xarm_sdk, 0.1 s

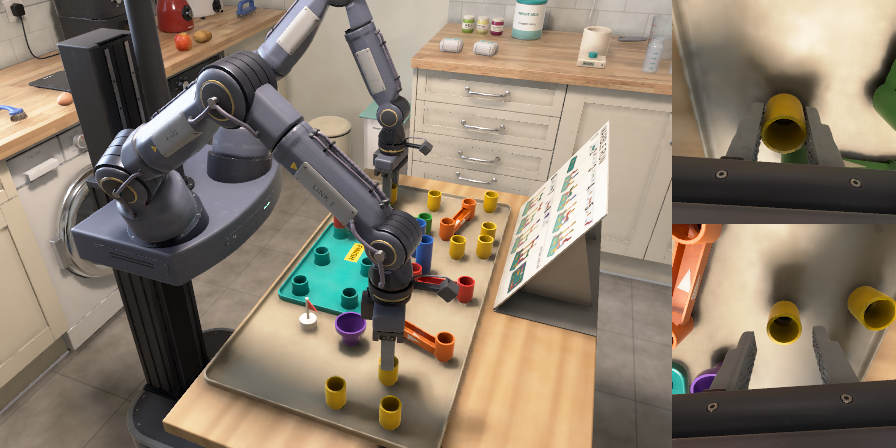R 587 -267 80, 0 0 -100, 25 -97 0, 49. L 405 308 33, 0 0 -100, -9 -100 0, 33. Base. Camera 772 -901 761, -33 77 -55, 92 39 -2
right.set_servo_cartesian([586.6, -267.3, 80.5, -179.9, 0.0, 14.8])
right.set_gripper_position(380)
left.set_servo_cartesian([405.2, 308.2, 33.0, 179.8, -0.1, -5.0])
left.set_gripper_position(256)
base.move(0.0, 0.0, 0.0)

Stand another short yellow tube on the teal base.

right.set_servo_cartesian([586.5, -267.4, 80.6, -179.8, 0.0, 14.8])
left.set_servo_cartesian([405.2, 307.4, 44.2, 179.8, -0.2, -5.0])
left.set_gripper_position(6)
base.move(0.0, 0.2, 0.0)
